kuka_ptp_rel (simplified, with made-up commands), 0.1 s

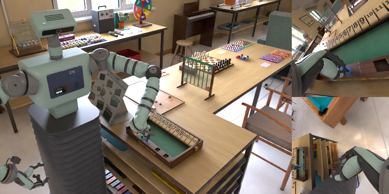R joints 32 78 -33 94 147 -84 88, 420 -294 261, -33 91 -27, 53 -6 -85, 28, tips 13 11 104, 13 67 105, 5 37 62. L joints 75 50 -106 100 -135 111 -28, 362 294 67, -1 5 -100, 49 -87 -5, 6, tips 12 -30 104, 20 -49 106, 5 -48 105. Torso joints 334. Base. Camera 1163 -469 973, -63 59 -50, 68 73 1

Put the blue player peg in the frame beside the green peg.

R: PTP_REL {A1 0.01, A2 -0.02, A3 -0.01, A4 -0.05, A5 0.01, A6 -0.03, A7 -0.01}
R: GRIP(28.5)
L: PTP_REL {A1 -0.30, A2 -0.33, A3 -0.02, A4 -0.51, A5 -0.06, A6 -0.24, A7 0.03}
L: GRIP(0.0)
